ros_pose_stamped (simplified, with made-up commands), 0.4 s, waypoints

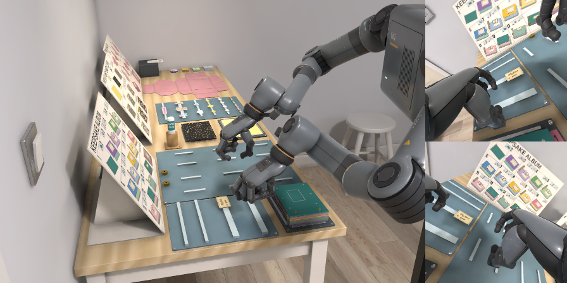R 537 -67 84, -1 7 -100, 98 19 0, 16, tips 17 24 108, 26 69 109, 6 44 74, -13 40 66. L 485 90 42, 4 -7 -100, -92 -39 -1, 23, tips 17 -20 108, 26 -73 109, 6 -44 75, -13 -41 67. Base. Camera 515 1028 649, 7 -90 -42, -100 -6 -3
right_pose: {position: {x: 0.5374, y: -0.0666, z: 0.0840}, orientation: {x: -0.637, y: -0.770, z: -0.020, w: 0.026}}
right_gripper: {position: 0.0161}
right_thumb: {thumb_x: 0.0170, thumb_y: 0.0236, thumb_z: 0.1078}
right_index: {index_x: 0.0259, index_y: 0.0686, index_z: 0.1088}
right_middle: {middle_x: 0.0056, middle_y: 0.0438, middle_z: 0.0744}
right_ring: {ring_x: -0.0131, ring_y: 0.0403, ring_z: 0.0665}
left_pose: {position: {x: 0.4847, y: 0.0905, z: 0.0417}, orientation: {x: 0.834, y: -0.550, z: 0.034, w: 0.017}}
left_gripper: {position: 0.0226}
left_thumb: {thumb_x: 0.0168, thumb_y: -0.0195, thumb_z: 0.1078}
left_index: {index_x: 0.0264, index_y: -0.0734, index_z: 0.1095}
left_middle: {middle_x: 0.0056, middle_y: -0.0438, middle_z: 0.0749}
left_ring: {ring_x: -0.0131, ring_y: -0.0407, ring_z: 0.0672}
base: {forward: 0.0000, left: 0.0000, turn_left: 0.000}

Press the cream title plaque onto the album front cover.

right_pose: {position: {x: 0.6073, y: -0.0824, z: 0.0847}, orientation: {x: -0.624, y: -0.782, z: 0.000, w: 0.002}}
right_thumb: {thumb_x: 0.0174, thumb_y: 0.0234, thumb_z: 0.1080}
right_index: {index_x: 0.0259, index_y: 0.0687, index_z: 0.1088}
right_middle: {middle_x: 0.0056, middle_y: 0.0437, middle_z: 0.0737}
right_ring: {ring_x: -0.0132, ring_y: 0.0403, ring_z: 0.0666}
left_pose: {position: {x: 0.5621, y: 0.0606, z: 0.0318}, orientation: {x: 0.836, y: -0.548, z: 0.009, w: -0.008}}
left_gripper: {position: 0.0227}
left_thumb: {thumb_x: 0.0169, thumb_y: -0.0193, thumb_z: 0.1078}
left_index: {index_x: 0.0260, index_y: -0.0735, index_z: 0.1094}
left_middle: {middle_x: 0.0056, middle_y: -0.0439, middle_z: 0.0752}
left_ring: {ring_x: -0.0131, ring_y: -0.0406, ring_z: 0.0673}
base: {forward: 0.0000, left: 0.0001, turn_left: 0.000}
